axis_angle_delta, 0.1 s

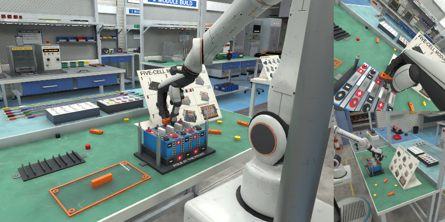R 525 -23 129, 1 0 -100, 100 8 1, 14, tips 21 48 177, 33 83 178, 8 83 178, -15 60 80, -31 59 72. Base. Camera -211 521 438, 77 -56 -30, -58 -81 1

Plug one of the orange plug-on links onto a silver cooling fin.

position: 0.0 0.0 -0.3; gripper: 0.0; thumb: 0.5 4.2 -1.8; index: -0.3 -2.0 -0.8; middle: -0.1 -2.0 -0.9; ring: 0.0 0.0 0.0; little: 0.1 0.0 0.0
base: 0.0 0.0 0.0
